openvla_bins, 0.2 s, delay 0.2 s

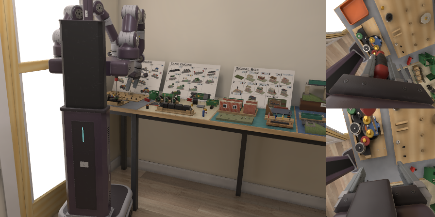R -224 -148 2045, -31 88 35, 38 -23 90, 94. L -332 -248 2070, -3 97 25, 86 -10 50, 30. Base. Camera 507, 3 -97 -26

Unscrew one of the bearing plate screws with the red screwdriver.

128 128 128 128 128 128 255 128 128 128 132 43 105 56 128 128 128
